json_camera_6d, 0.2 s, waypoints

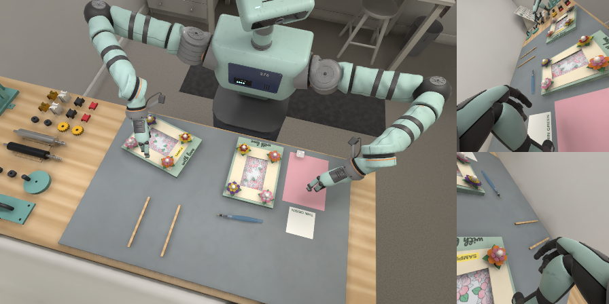R -268 -20 904, -4 47 88, 9 88 -46, 42, tips 12 2 98, 13 77 99, 5 37 62. L 287 107 841, -4 47 88, 94 -28 19, 41, tips 13 -2 98, 13 -76 100, 6 -37 62. Base. Camera 911, 4 -47 -88
{"right": {"position": [-0.268, -0.020, 0.904], "rotation": [0.996, -0.059, 0.074, 0.086, 0.882, -0.463], "gripper": 0.042, "thumb": [0.012, 0.002, 0.098], "index": [0.013, 0.077, 0.099], "middle": [0.005, 0.037, 0.062]}, "left": {"position": [0.287, 0.107, 0.841], "rotation": [-0.340, -0.839, 0.425, 0.939, -0.284, 0.193], "gripper": 0.041, "thumb": [0.013, -0.002, 0.098], "index": [0.013, -0.076, 0.100], "middle": [0.006, -0.037, 0.062]}, "base": [0.000, 0.000, 0.000]}

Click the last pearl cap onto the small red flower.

{"right": {"position": [-0.268, -0.020, 0.904], "rotation": [0.996, -0.059, 0.074, 0.086, 0.882, -0.463], "gripper": 0.042, "thumb": [0.013, 0.003, 0.098], "index": [0.013, 0.077, 0.099], "middle": [0.005, 0.037, 0.062]}, "left": {"position": [0.291, 0.110, 0.840], "rotation": [-0.353, -0.832, 0.429, 0.935, -0.297, 0.193], "gripper": 0.041, "thumb": [0.013, -0.002, 0.098], "index": [0.013, -0.076, 0.100], "middle": [0.006, -0.037, 0.063]}, "base": [0.000, 0.000, 0.000]}
